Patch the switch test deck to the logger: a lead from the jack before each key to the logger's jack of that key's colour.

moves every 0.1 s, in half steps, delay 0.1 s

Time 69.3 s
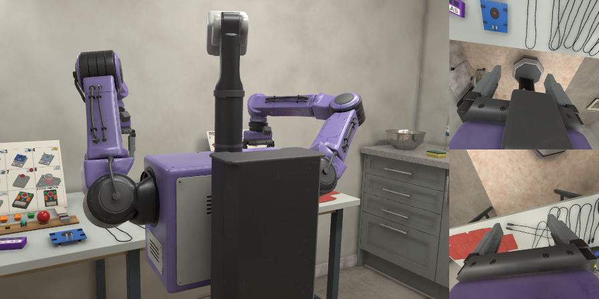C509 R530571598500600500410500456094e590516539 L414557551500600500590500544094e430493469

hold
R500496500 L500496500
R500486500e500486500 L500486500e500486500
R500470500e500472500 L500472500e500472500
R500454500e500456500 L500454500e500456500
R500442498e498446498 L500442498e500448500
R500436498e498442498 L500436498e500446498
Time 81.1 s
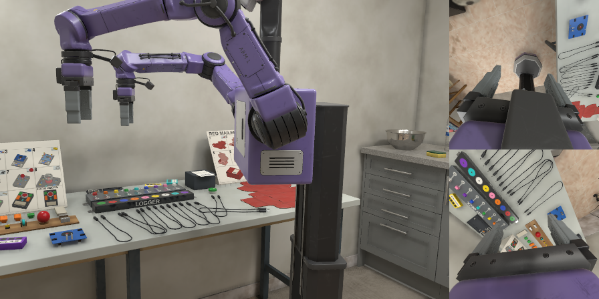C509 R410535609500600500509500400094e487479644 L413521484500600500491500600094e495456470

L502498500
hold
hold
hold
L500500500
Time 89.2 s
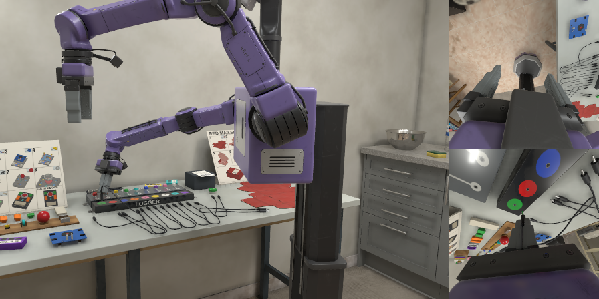C509 R379606630484586452596501471005e466533640 L413521484500600500491500600094e495456470

R494500515
R490500517
R488502519
R490502515500500500500
hold
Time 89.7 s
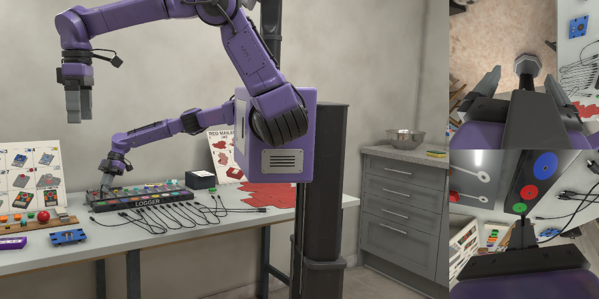C509 R378606634476584451590500457005e468534642 L413521484500600500491500600094e495455470

hold
hold
hold
hold
R500504500
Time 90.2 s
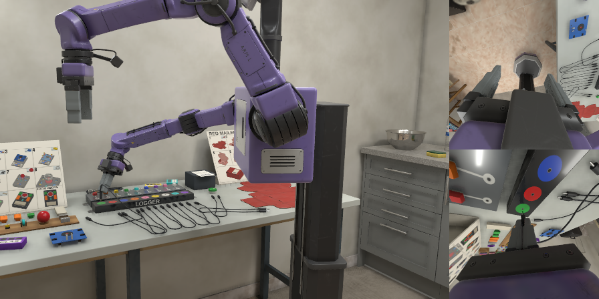C509 R377606635476584451590500457005e467534641 L413521484500600500491500600094e495455470

R500508500500500498500
R500516498
R500520498
R500516498
hold
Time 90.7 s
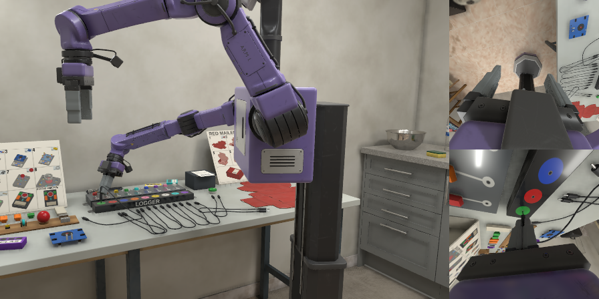C509 R377608635477584451590500457005e466536639 L413521484500600500491500600094e495455470

hold
hold
R500508500
R500518500
R500532500
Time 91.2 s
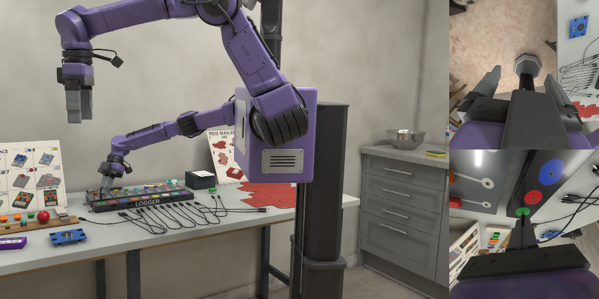C509 R377609635476584450590500457005e466536639 L413521484500600500491500600094e495455470

R500540500
R502544500
R500542500
R500534500
R500518500
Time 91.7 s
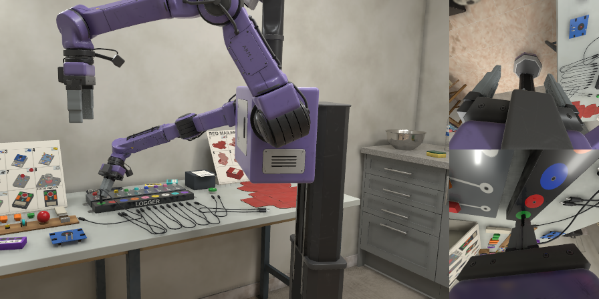C509 R377611635474582449590501456005e464539635 L414520484500600500491500600094e495455470

R500504500
R500500500
hold
hold
hold
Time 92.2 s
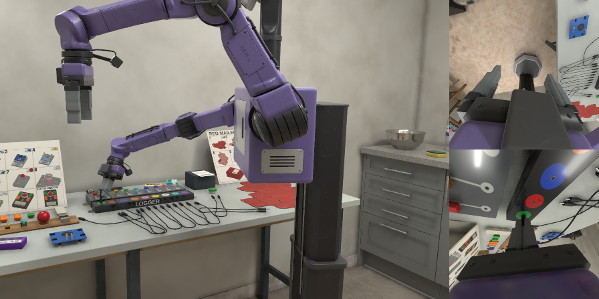C509 R377611635477584450590499457005e465537637 L413521484500600500491500600094e495456470

hold
hold
R500500500498500500514
hold
hold
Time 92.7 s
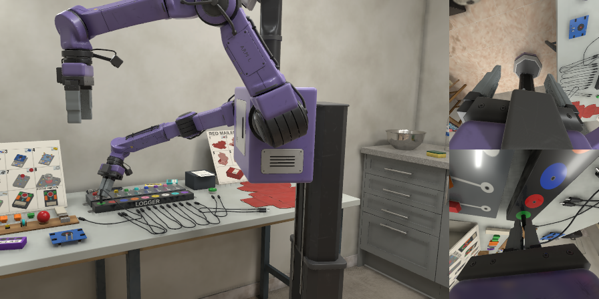C509 R377611635477584451590500457019e465537637 L413521484500600500491500600094e495455470

hold
R504486500
R508464505
R513436495504496498500
R517414472511488495500
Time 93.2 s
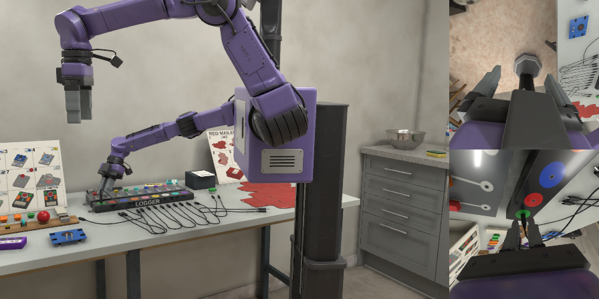C509 R377609635477583450590499457019e466536639 L413521484500600500491500600094e495455470

R518416448525472491500e511444525
R515436437540454488500
R509462433554440488500
R505482432562434489500
R504494430565432495500
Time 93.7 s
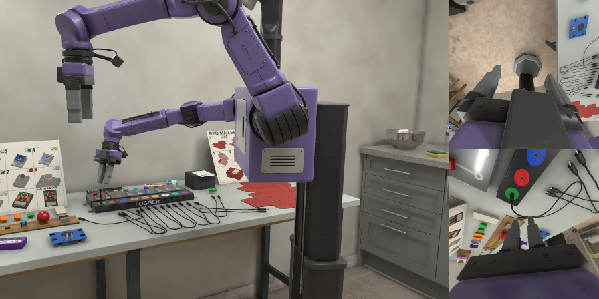C509 R381595626491593464597501477019e467525643 L413521484500600500491500600094e495455470

R504502428564432501500
R506508428564434507500e474482463
R506514428563434513500
R504524428560434521500
R504532430557432526500
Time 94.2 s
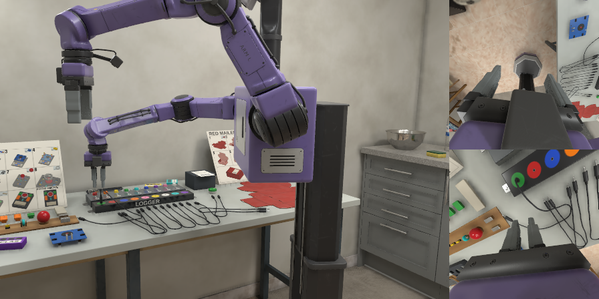C509 R381595612497600508597500526019e460520634 L413521484500600500491500600094e495455470

R503542436555432530500
R502548444552434536500e490514483 Le502500500
R503554452548436539500e495524489
R502554462540442541500
R501546472530450536500
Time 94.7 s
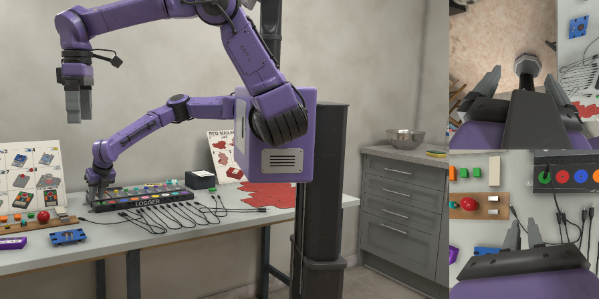C509 R382604599465586538573500568019e457521629 L413521484500600500491500600094e495455470

R502536482519464526500
R501522490510478517500
R500512496
R500504500502496504500
hold
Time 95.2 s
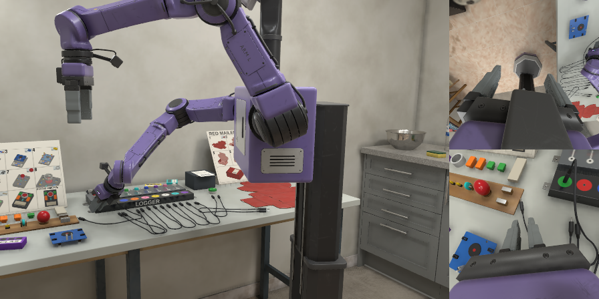C509 R382611595441571537554500584019e457524629 L413521484500600500491500600094e495455470

hold
hold
R500500500
R498502502502500500500
R483508508507500511500
R468516515514500522500
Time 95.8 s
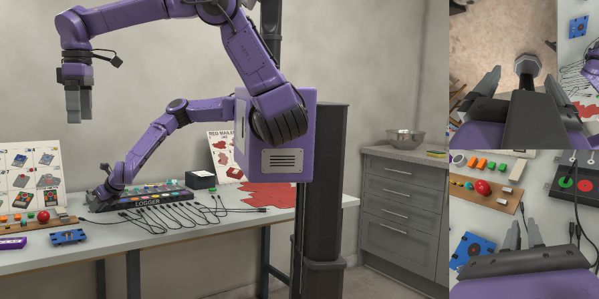C509 R382612595440570538553500585019e457525629 L413521484500600500491500600094e495455470

R457524521519500530500
R455528523519500530500
R457534523514500522500e492544465
R462540520e495540469
R472538517
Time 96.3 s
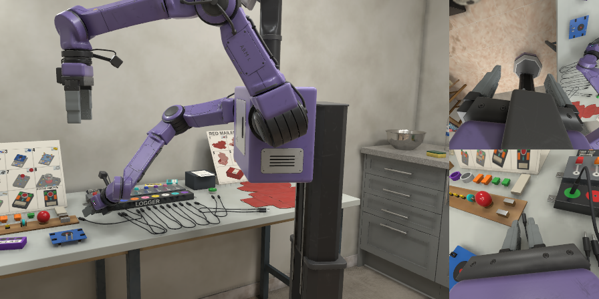C509 R373617599429554545553500585019e455531622 L413521484500600500491500600094e495455470

R481530512
R489518509
hold
hold
hold
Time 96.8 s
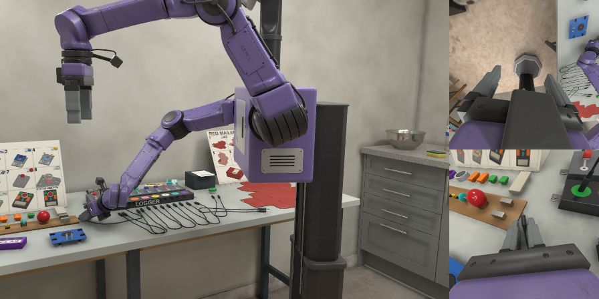C509 R370622602428553545553500585019e454535619 L413521484500600500491500600094e495455470

R500500500500500500481
hold
hold
hold
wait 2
R502474502498500498500
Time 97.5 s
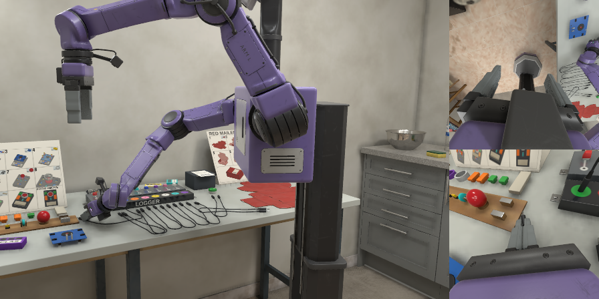C509 R370622602428553545553500585005e454536619 L413521484500600500491500600094e495455470

R503446506495502493500
R506406517488510483500e512432556
R511384529479522470500e517424562
R517374546470534461500
R524380559464544458500
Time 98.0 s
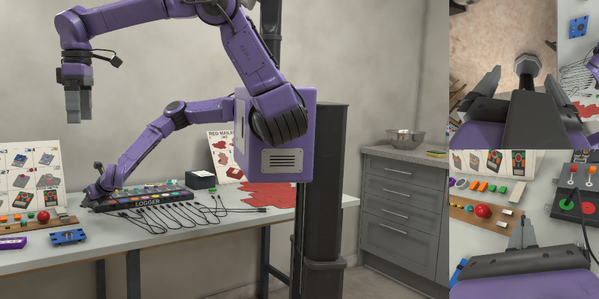C509 R371607605438564545559500581005e456527626 L413521484500600500491500600094e495455470

R530394572460552459500
R533408580458556461500
R537424589455560467500e528470539
R536438594453562471500e528482537
R537452599452564475500e528490535
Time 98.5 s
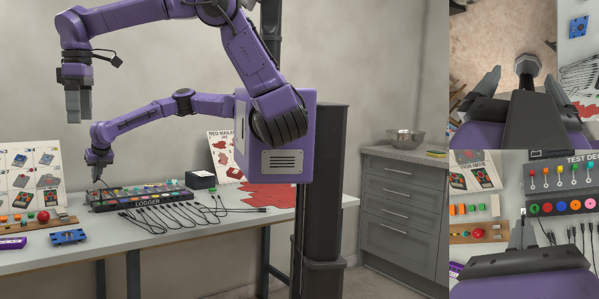C509 R377587620475589539585501553005e462514636 L413521484500600500491500600094e495456470

R537462603452566479500e529498533
R537474601451566485500
R536482596451566491500
R534492592452566497500
R534500590452568501500
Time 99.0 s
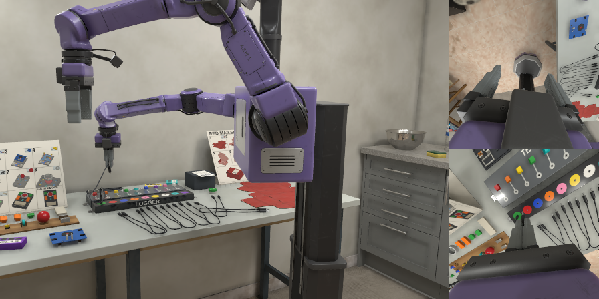C509 R385580641499599510600501508005e468514644 L413521484500600500491500600094e495455470

R533508584453568505500
R533516580455570509500
R532524572456570515500
R531532566458570520500
R530538556461570524500
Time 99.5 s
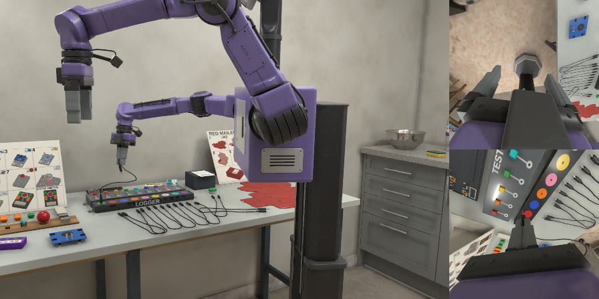C509 R392583658490597479591501458005e477516652 L413521484500600500491500600094e495455470

R529548547463568526500
R528560539469566529500
R525572531473560527500
R518584522484542520500
R511586511
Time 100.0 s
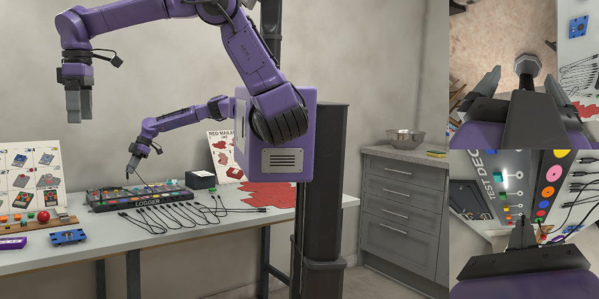C509 R397595667459586469561500421005e495521662 L413521484500600500491500600094e495455470

R506570505
R502544502
R500520500
R500506500500500500500
R502500498
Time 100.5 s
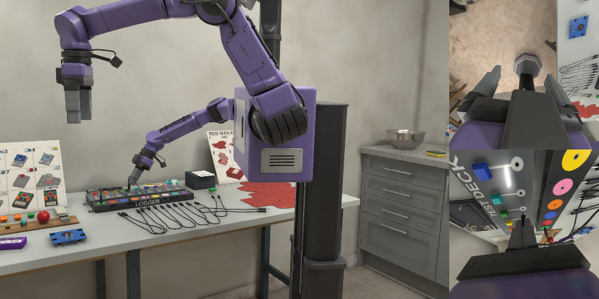C509 R398606668454584469556501417005e495523662 L413521484500600500491500600094e495455470

hold
hold
hold
R500504500
R500508500498500498500
R500516498
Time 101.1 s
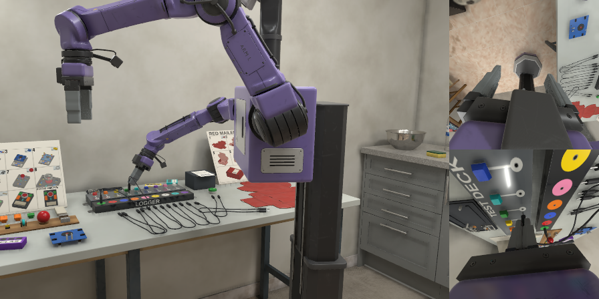C509 R398606668454584469556500417005e495523662 L413521484500600500491500600094e495455470

R500518498
R500516500
hold
hold
hold
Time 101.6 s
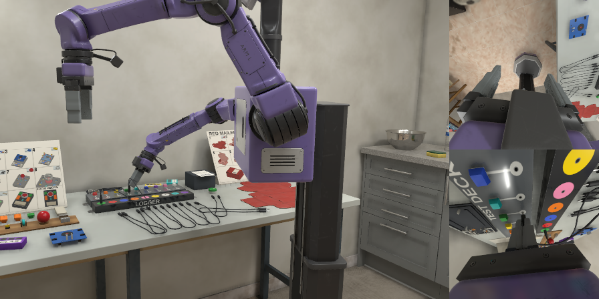C509 R398609668455583469556499417005e494524661 L413521484500600500491500600094e495455470

hold
R500520500
R500532500
R500542500
R502546500e485524492
R502546500
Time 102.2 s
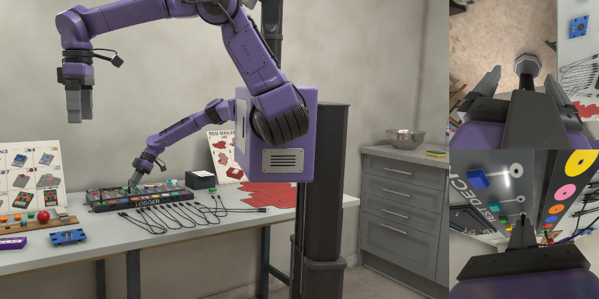C509 R398610668454583468556500417005e492525661 L414521484500600500491500600094e495455470

R502538500
R502518500
R502502502
R502498500
hold
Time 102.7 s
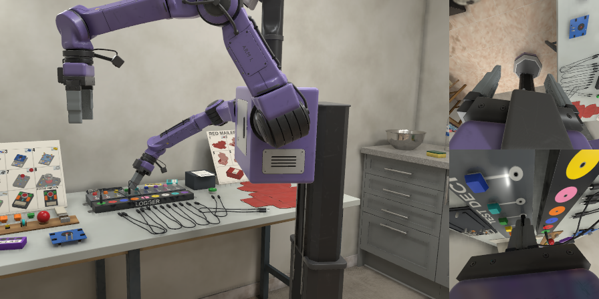C509 R398611668453583468556500417005e493526661 L414521484500600500491500600094e495455470

hold
hold
hold
hold
R500498500500500500514
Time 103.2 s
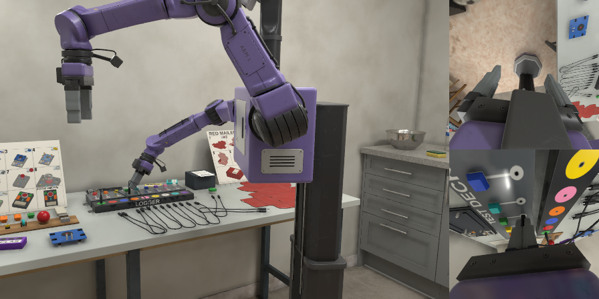C509 R398611668455584469556500417005e493526661 L413521484500600500491500600094e495455470

hold
hold
hold
R506488499
R516466498
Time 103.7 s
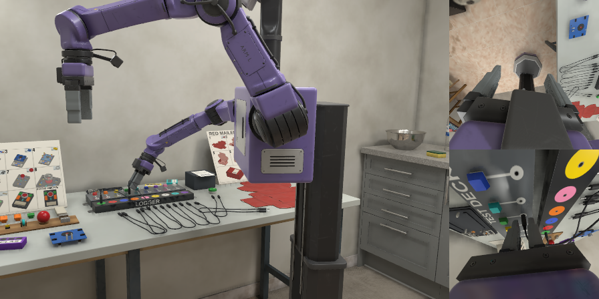C509 R398611668455584469556500417019e493526661 L413521484500600500491500600094e495455470

R527446491502484498500
R534438480504458496500
R540440464507432493500
R543448452509416491500
R545456441513410491500
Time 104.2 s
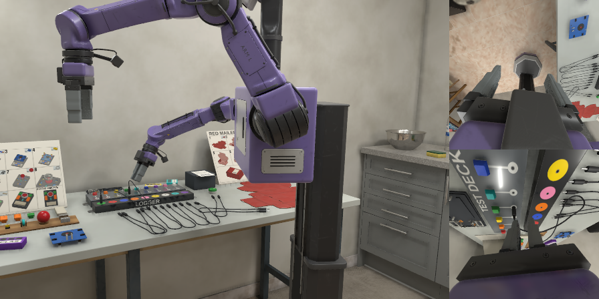C509 R405600665465586462574500433019e498523663 L413521484500600500491500600094e495455470

R548462431515408492500
R553466421515408494500
R556470414515408496500
R557474406514408498500
R557480400514408500500
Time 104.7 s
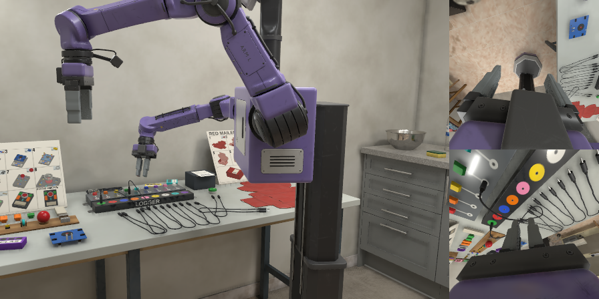C509 R415593649496591459600500492019e497520663 L413521484500600500491500600094e495455470

R558484396516410502500
R558490392514410504500
R559494388513410507500
R559498388511410507500
R559502388511410509500
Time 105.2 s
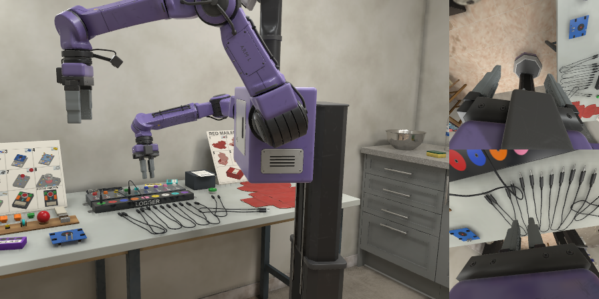C509 R427590627516595474584501554019e497519663 L413521484500600500491500600094e495455470

R556508389509412511500e475506491 Le498500500
R556512389509412513500
R554516391507412513500
R552520393505412513500
R549524399502412514500
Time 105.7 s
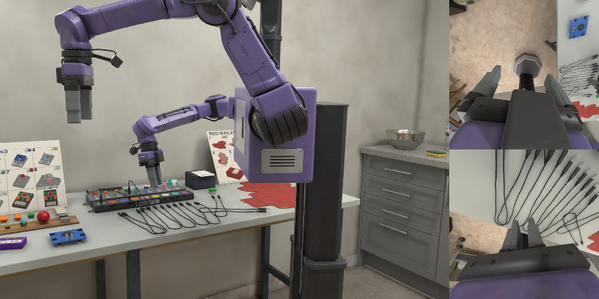C509 R438592604519598493534500594019e492520661 L413521484500600500491500600094e495455470

R549528403500412514500
R544532410498412516500e456516475
R541538418496412516500e459524473
R538542426494410515500e463526474
R533544437493414513500e470528477
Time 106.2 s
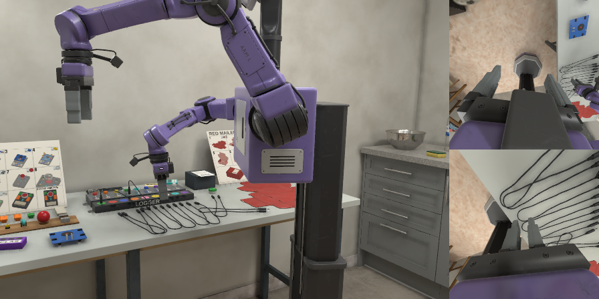C509 R448599585509600503471500596019e482522656 L413521484500600500491500600094e495455470

R526542448493420511500
R518538464493436509500
R513528477493454507500
R507518489496472504500
hold
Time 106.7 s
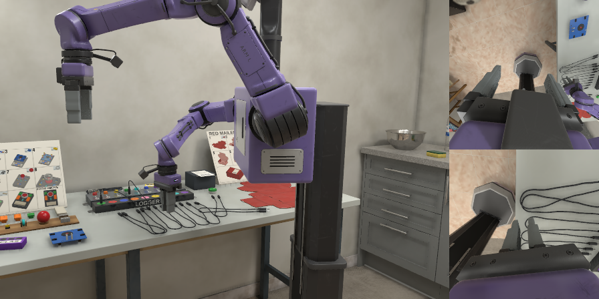C509 R452607576501600500429500570019e477527652 L413521484500600500491500600094e495455470

hold
hold
hold
R493526493500478500506
R485550486500454500500
R480572482500436500500e471536469
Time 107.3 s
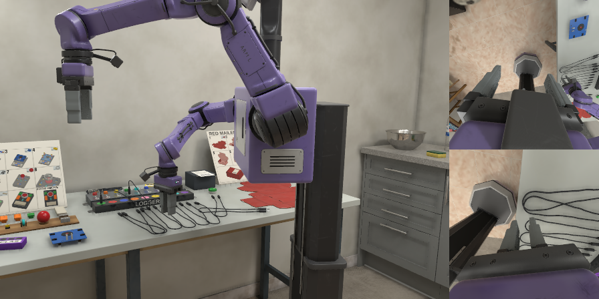C509 R452609575501600500422501563025e477527651 L413521484500600500491500600094e495455470

R478574479500434502500e475540469
R485562486500452502500
R493546491
R498530498
R500518500
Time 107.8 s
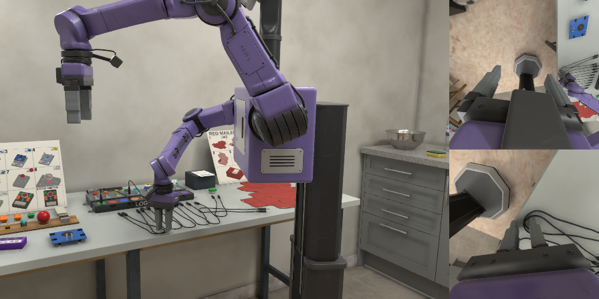C509 R449623572500600500405500532025e472534646 L413521484500600500491500600094e495455470

R500510500
R500504500500500500475
hold
hold
hold
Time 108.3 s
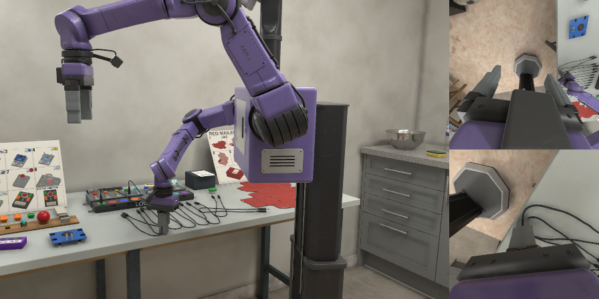C509 R449624572500600500405500532002e472535645 L413521484500600500491500600094e495455470

R500498500
R498482502
R495464506
R495464506
hold
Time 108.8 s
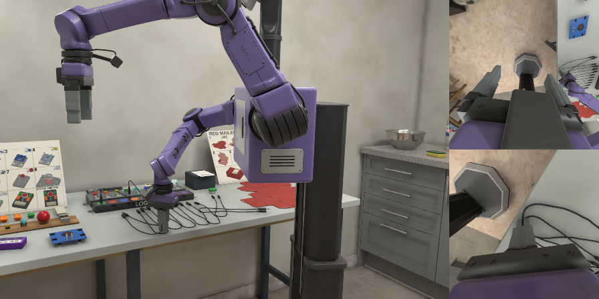C509 R448621573500600500405500532002e472534646 L413521484500600500491500600094e495455470

hold
hold
hold
R491458507
R482414514e517464524
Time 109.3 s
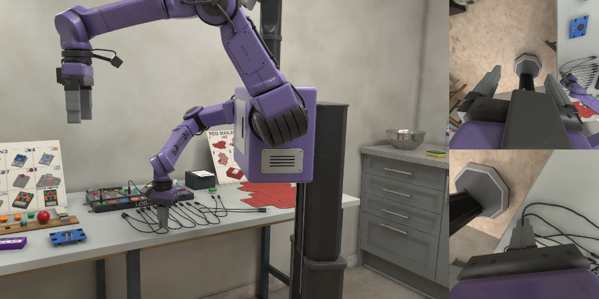C509 R448619573500600500405500532002e472532646 L413521484500600500491500600094e495455470

R471372523500500502500e528448535
R469356529500500504500e534446536
R464346534499500508500e538446534
R460344538501502512500
R455344541500510516500
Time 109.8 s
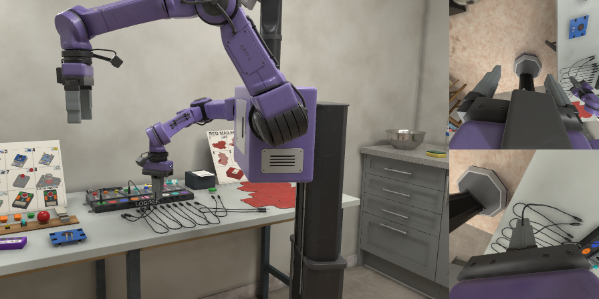C509 R442592578497600499405497532002e478523653 L413521484500600500491500600094e495455470

R451346541498522518500
R443350544496532522500
R434354549495538526500
R427360558495544528500
R422368566493548529500
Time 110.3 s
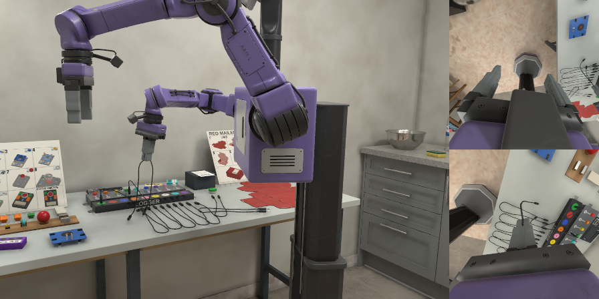C509 R430561588481598499414484549002e486513658 L413521484500600500491500600094e495455470

R415386581491552529500
R403410594491554527500
R394446605492552521500e504506502
R387476610493548511500e487508494
R392504605493540505500e481508492
